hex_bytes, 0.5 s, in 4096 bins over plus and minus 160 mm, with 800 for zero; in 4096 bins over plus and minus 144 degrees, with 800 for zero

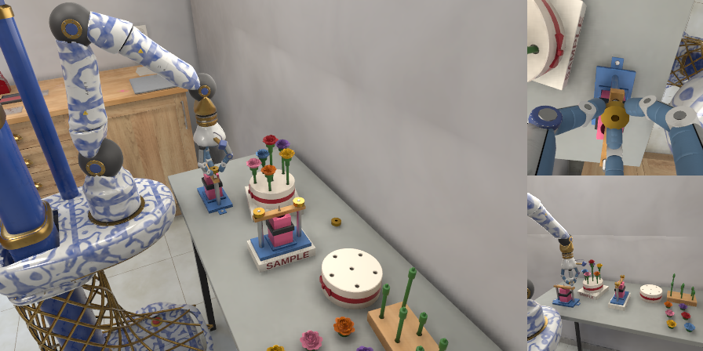R -180 588 993, 1 100 -1, -100 1 -2, 24, tips 0 -20 146, 17 10 145, -18 9 146. Base. Camera 735, -3 53 85, 100 5 0

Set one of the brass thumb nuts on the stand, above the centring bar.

7FF7FC866800800800EF1800800800800800800800800800800800800
